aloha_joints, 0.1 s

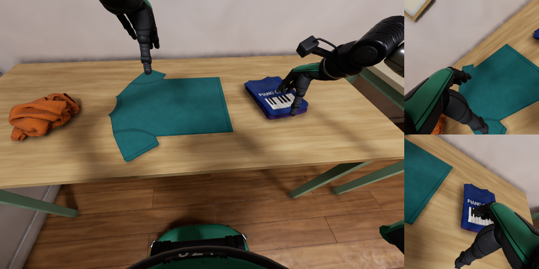R joints 45 74 -29 121 64 -77 47, 488 -296 150, -8 11 -99, 99 -11 -9, 96, tips 15 -12 123, 21 106 124, 4 106 125, -13 107 122, -28 104 102. L joints 102 40 -69 112 66 -97 66, 507 87 287, 0 0 -100, -100 0 0, 96, tips 15 12 123, 21 -106 124, 4 -106 125, -13 -107 122, -28 -104 102. Torso joints 221. Base. Camera 144 -6 461, 59 -5 -81, -7 -100 1
[1.788, 0.705, -1.209, 1.959, 1.155, -1.696, 1.147, 1.00, 0.015, 0.012, 0.123, 0.021, -0.106, 0.124, 0.004, -0.106, 0.125, -0.013, -0.107, 0.122, -0.028, -0.104, 0.102, 0.791, 1.295, -0.511, 2.109, 1.125, -1.349, 0.822, 1.00, 0.015, -0.012, 0.123, 0.021, 0.106, 0.124, 0.004, 0.106, 0.125, -0.013, 0.107, 0.122, -0.028, 0.104, 0.102, 0.221, 0.000, 0.000, 0.000]

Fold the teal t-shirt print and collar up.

[1.786, 0.706, -1.209, 1.960, 1.155, -1.695, 1.148, 1.00, 0.015, 0.012, 0.123, 0.021, -0.106, 0.124, 0.004, -0.106, 0.125, -0.013, -0.107, 0.122, -0.028, -0.104, 0.102, 0.915, 1.165, -0.720, 2.115, 0.985, -1.374, 0.923, 1.00, 0.015, -0.012, 0.123, 0.021, 0.106, 0.124, 0.004, 0.106, 0.125, -0.013, 0.107, 0.122, -0.028, 0.104, 0.102, 0.222, 0.000, 0.000, 0.000]
